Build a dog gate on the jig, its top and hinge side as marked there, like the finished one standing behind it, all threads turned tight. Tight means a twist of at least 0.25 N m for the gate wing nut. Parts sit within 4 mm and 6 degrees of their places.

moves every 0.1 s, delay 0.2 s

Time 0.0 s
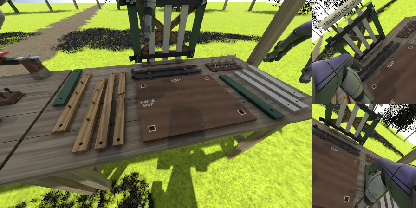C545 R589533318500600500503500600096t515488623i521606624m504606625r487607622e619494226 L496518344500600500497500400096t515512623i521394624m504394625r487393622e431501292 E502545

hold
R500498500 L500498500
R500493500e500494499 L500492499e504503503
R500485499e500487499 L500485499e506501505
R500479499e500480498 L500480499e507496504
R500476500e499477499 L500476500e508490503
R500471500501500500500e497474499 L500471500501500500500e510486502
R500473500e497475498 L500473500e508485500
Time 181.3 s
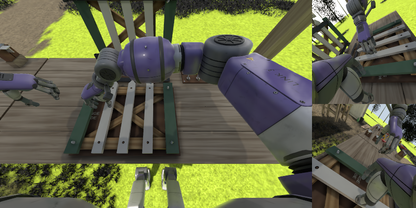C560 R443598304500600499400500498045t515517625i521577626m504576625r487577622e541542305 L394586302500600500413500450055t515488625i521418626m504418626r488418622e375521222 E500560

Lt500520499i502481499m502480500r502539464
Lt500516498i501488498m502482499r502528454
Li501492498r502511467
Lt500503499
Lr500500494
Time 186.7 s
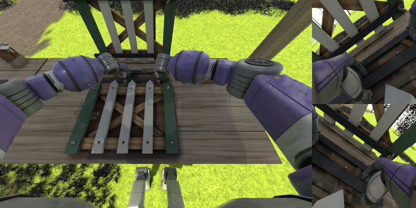C560 R505623365500600500500500600041t515519624i523575625m506574625r490540566e566553300 L455623365500600500500500400040t515481624i523425626m506425625r490460566e408557284 E500560

Rt500505500i500495500m500496500 Lt500495500i500505500m500505500
hold
Rt500505500i500495500m500496500 Li500505500m500505500
Rt500504500i500495500m500496500 Lt500496500i500505500m500505500
Rt500504500i500495500m500496500 Li500505500m500504500
Rt500504500i500495500m500496500 Lt500501500i500506500m500505500
Rt500501500i500499500m501500500 Lt500496499i500503499m500502499
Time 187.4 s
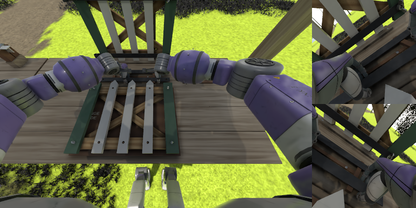C560 R505623365500600500500500600028t515525624i523568626m506569625r490540566e566553300 L455623365500600500500500400028t515476624i523432626m506432625r490460566e407557284 E500560

Rt500509498i500496499m500497499r500500499 Lt501486497i499506498m500505498r500500497
Rt501518495i499492497m499493497r500500497 Lt502477494i499508497m500507497
Rt502523492i498489496m499490496 Lt502477493i499510497m500509497r500500497
Rt502522493r500500497 Lt502477493i499512497m499510496r500500497
Rt502522493i499487496m500489496r500500497 Lr500500497
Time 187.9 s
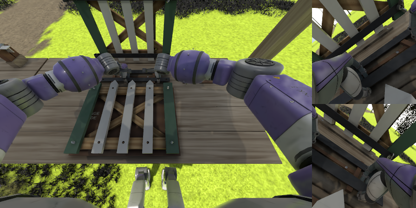C560 R505623365500600500500500600025t515527624i523567625m506567625r490540564e566553300 L455623365500600500500500400025t515474624i524434625m507434625r490460563e408557284 E500560

Ri499487497r500500497 Lr500500497
Rr500500497 Lr500500497
hold
Rr500501497 Li498512496r500499498
R500495500 L500495500
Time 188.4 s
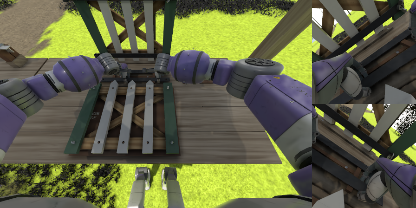C560 R505623365500600500500500600024t515527624i524566626m506566625r490540559e566553300 L455623365500600501500501400025t515474624i524434626m506434625r490459558e407557284 E500560

R500485500 L500485500
R500472500m499490497r500501499 L500472500r500499499
R500463500e507480505 L500460500
R500460500e507478505 L501456500
R500464500e506481504 L501460501r500499499
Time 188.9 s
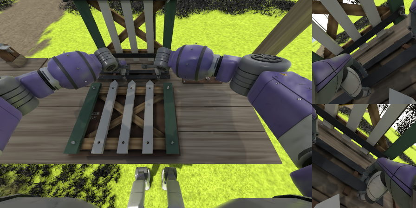C560 R505612365500600500500500600024t515527624i524566626m506567625r490542557e568548301 L454613365500600501500501400025t515474624i524435625m506434625r490458557e405553283 E500560

R500470500e504485503 L500468500
R500478499 L500476500
R500486500 L500484500
R500494500
hold
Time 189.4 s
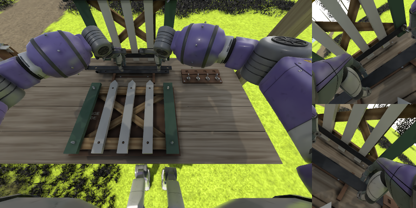C560 R505598365500600500500500600024t515527624i524566626m506566625r490542556e570541303 L455598365500600500500500400025t515474624i524435625m506434625r490457556e403547284 E500560

hold
hold
B497502500
B489506500
B478512500
B466518500
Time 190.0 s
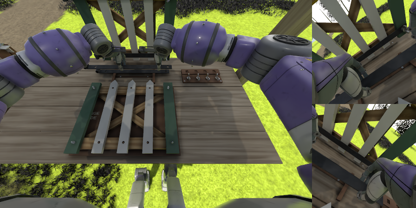C561 R505598365500600500500500600024t515527624i524566626m506566625r490542556e570541302 L454598365500600500500500400025t515474624i524435625m506434625r490457556e403547283 E500560

B456524500
B449527500
B445530500
B442531500
B444530500
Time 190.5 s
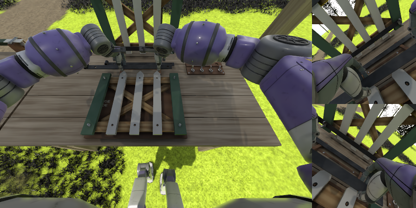C560 R505598365500600500500500600024t515527624i524566626m506566625r490542556e570541302 L454598365500600500500500400025t515474624i524435625m506434625r490457556e403547284 E500560

B448528500
B454525500
B462521500
B473515500
B486508500
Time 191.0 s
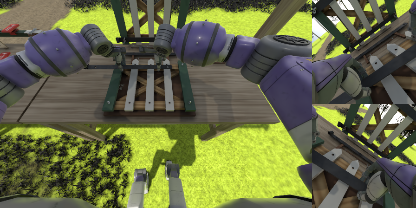C560 R505598365500600500500500600024t515527624i524566626m506566625r490542556e571541303 L455598365500600501500501400025t515474624i524435625m506434625r490457556e403547285 E500560

hold
hold
hold
hold
hold
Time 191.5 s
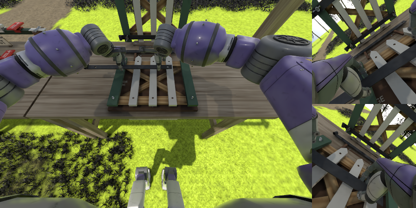C560 R505598365500600500500500600024t515527624i524566626m506566625r490542556e570541302 L455598365500600500500500400025t515474624i524435625m506434625r490457556e403547284 E500560

hold
hold
R507500489 L507499490
R515500477 L515499477
R524501464 L524499464
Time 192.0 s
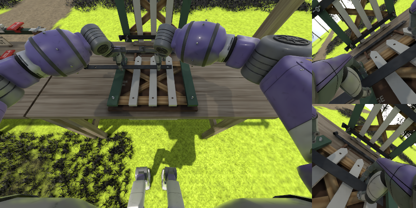C560 R506598364500600500500500600024t515527624i524566626m506566625r490542556e572541302 L455598364500600500500500400025t515474624i524435625m506434625r490457556e403547284 E500560

R529501457 L529498457
R531501454e541498479 L531499453
R532501452e541496477 L532500453
R532500452t503522493i498487496m500490496r500501499e539497474 L532500452e508508504
R532502453e536499472 L532500453e511509506
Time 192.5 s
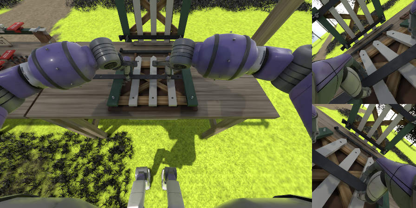C560 R520598342499600501500499600024t515527624i524566626m506566625r490542556e592541292 L470598342500600501500501400025t515474624i524435625m506434625r490457556e402551282 E500560

R528502459 L528501459e514509507
R523506465 L523505465e514512506
R515511477 L515509478e511511503
R508514488 L508512489e507509500
R502510497 L502509497e502505499
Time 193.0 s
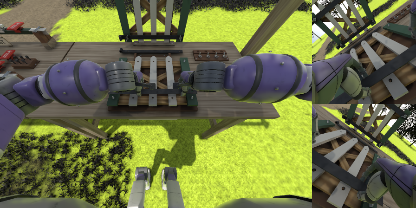C560 R534601323500600500500500600024t515527624i523566626m506566625r490543556e607542280 L483600323500600501500501400025t515474624i524435625m506434625r490457556e408556285 E500560

Le501501500
R500500500 L500499500
hold
hold
hold
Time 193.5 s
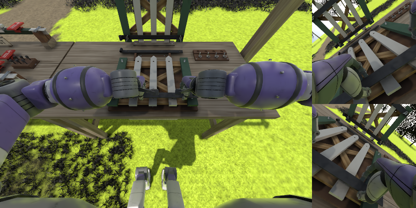C560 R534603322500600500500500600024t516527624i523566626m506566625r490543556e607543279 L484603322500600500500500400025t515474624i524435625m506434625r490457556e409558284 E500560

hold
R500501500 L500500500
R500503500 L500502500
R500505501 L501504500501500500500
R501505501 L501504501
R500505500501500500500 L500505501
R500505500 L500504500
R500506500 L500505500
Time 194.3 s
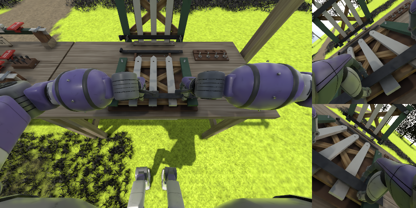C560 R534605322500600500500500600024t516527624i523566626m506566625r490543556e607544279 L484606322500600501500501400025t515474624i524435625m506434625r490457556e409559283 E500560

R500506500 L500504500
R500506500 L500505500
R500505500 L500505500
R500504500 L500503500
L500500500
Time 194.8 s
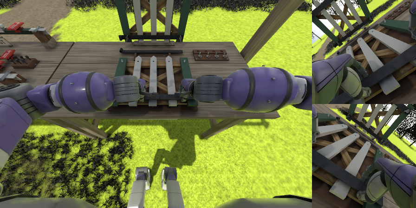C560 R534608322500600501500499600024t516527624i523566626m506566625r490543556e607545278 L484608322500600501500501400025t515474624i524435625m506434625r490457556e409560283 E500560

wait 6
R500500499t501511497i499494498m500495498 L500500500t501488497i499506498m500505498
Rt501500500i500499500m500499500 Lt501500500i500501500m500501500
Rt500499500i500501500m500501500 Lt500501500i500499500m500499500
R500500500t500499500i500502500m500502500 Lt500501500i500498500m500498500
Rt500499500i500502500m500502500 Lt500501500i500498500m500498500
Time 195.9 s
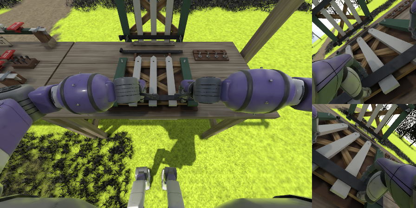C560 R534609322500600501500499600027t516525624i523567626m506567625r490543556e607546278 L484609322500600501500501400027t515476624i524434626m506434625r490457556e409561283 E500560

Rt500498500i500503500m500503500 Lt500502500i500497500m500497500
Rt500494500i500507500m500506500r500498504 Lt500506500i500493500m500494500r500502504
Rt500495500r500497506 Lt500505500m500494500r500501505
Ri500503500r500497507 Lt500502500r500501505
Rr500499506 Lr500501505
Lr500501505
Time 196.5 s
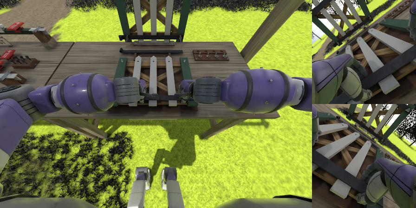C560 R534609322500600501500499600040t515519624i523575626m506574625r490541560e607546278 L484609322500600501500501400041t515481624i524426626m506426625r490458560e409561283 E500560

Lr500501504
R500496500r500500501 L500496500
R500488500r500500501 L500489500
R500481500 L500482500
R500478500 L500478499e499488506
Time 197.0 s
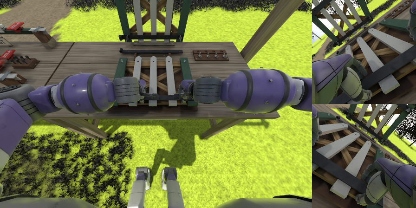C560 R534608322500600501500499600041t515519624i523575626m506575625r490540565e607545278 L484608322500600501500501400041t515481624i524425626m506425625r490460566e409560283 E500560

R500480500 L500479500
R500484501 L500483500
R500490500 L500491500
L500496500
hold
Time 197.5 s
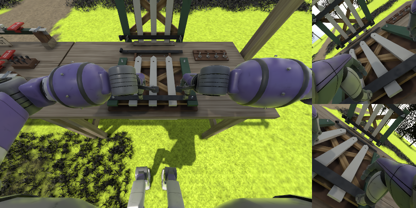C560 R534599322500600501500499600041t515519624i523575626m506575625r490540566e608541279 L484599322500600501500501400041t515481624i524425626m506425625r490460566e409556285 E500560

hold
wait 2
B503501500
B511503500
B523506500
B535510500
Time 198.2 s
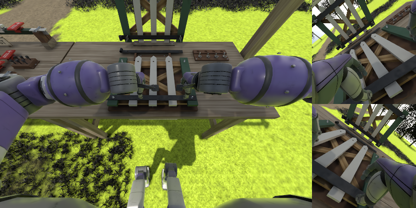C560 R534598323500600501500499600041t515519624i523575626m506575625r490540566e608541280 L484598323500600502500502400041t515481624i524425626m506425625r490460566e409556286 E500560

B545513500
B553515500
B559516501
B564518501
B564518500
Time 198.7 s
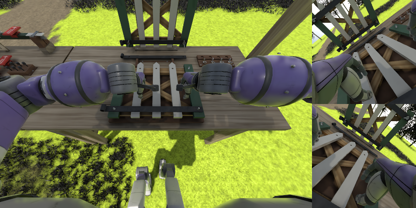C560 R534598322500600501500499600041t515519624i523575626m506575625r490540566e607541283 L484598322500600501500501400041t515481624i524425626m506425625r490460566e408556289 E500560

B563518500
B558516500
B552515500
B544512500
B534510500
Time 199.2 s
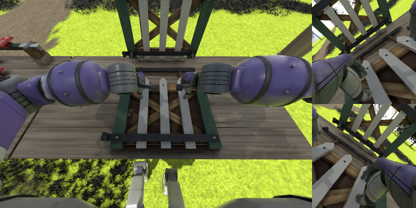C560 R534598322500600501500499600041t515519624i523575626m506575625r490540566e607541281 L484598322500600501500501400041t515481624i524425626m506425625r490460566e408556288 E500560

B523507500
B511503500
hold
hold
hold
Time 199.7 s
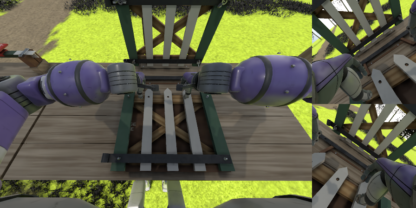C561 R534598322500600500500500600041t515519624i523575626m506575625r490540566e608541278 L484598322500600501500501400041t515481624i524425626m506425625r490460566e409556284 E500560

hold
hold
hold
hold
R504500511 L505500511
